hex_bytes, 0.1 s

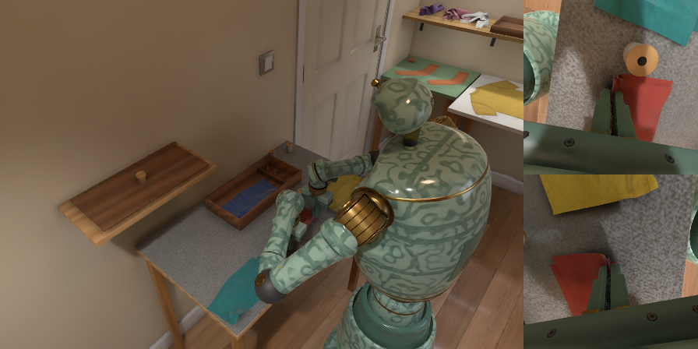R 177 1077 1078, 0 100 0, 79 1 -61, 3. L 67 1077 921, 0 100 0, -81 0 59, 4. Base. Camera 1106, -2 63 78, 100 3 0

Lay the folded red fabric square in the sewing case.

80C7DD78D8107FD809F7E7F283A78F7EE800826F5D800800800
